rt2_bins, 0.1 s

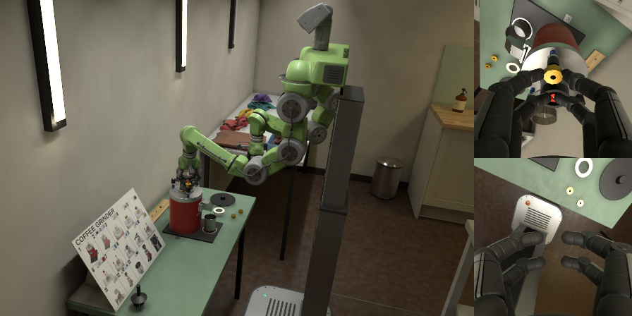R 259 -71 1019, 0 1 -100, 42 -91 0, 20, tips 19 -18 131, 18 18 130, -18 18 130, -18 -18 130. L 519 103 995, 12 -24 -96, 90 44 0, 20, tips 18 17 148, 18 -18 147, -18 -9 144, -18 10 144. Base. Camera -53 1595 1811, 21 -89 -40, -96 -26 7

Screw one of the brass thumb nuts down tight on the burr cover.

0 128 128 128 128 128 128 214 128 128 128 128 128 128 128 128 128 128 128 128 125 128 128 128 128 84 246 128 128 128 128 128 128 128 128 128 128 128 128 128 128 128
